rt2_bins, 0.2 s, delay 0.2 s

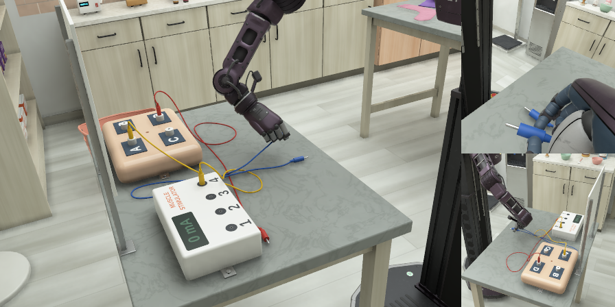R 339 -300 46, -45 -3 -89, -10 100 2, 2, tips 14 28 90, 15 47 91, 6 38 53, -9 35 47, -18 35 43. Base. Camera 879 560 582, -36 -79 -49, -89 46 -9

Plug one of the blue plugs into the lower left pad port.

0 138 121 137 126 108 114 255 128 128 128 128 128 128 128 128 128 128 128 128 128 128 128 128 128 128
